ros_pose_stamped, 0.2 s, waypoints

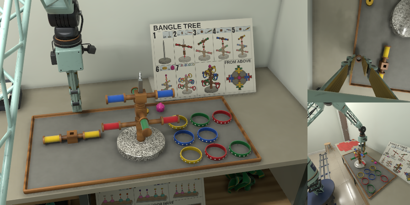R 904 -137 873, 1 0 -100, -100 -1 -1, 28. Camera -222 -197 1642, 80 -16 -57, -19 -98 1
pose: {position: {x: 0.9038, y: -0.1365, z: 0.8731}, orientation: {x: -0.710, y: 0.704, z: -0.004, w: 0.001}}
gripper: {position: 0.0283}

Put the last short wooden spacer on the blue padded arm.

pose: {position: {x: 0.8854, y: -0.1564, z: 0.9177}, orientation: {x: -0.710, y: 0.704, z: -0.001, w: 0.000}}
gripper: {position: 0.0202}
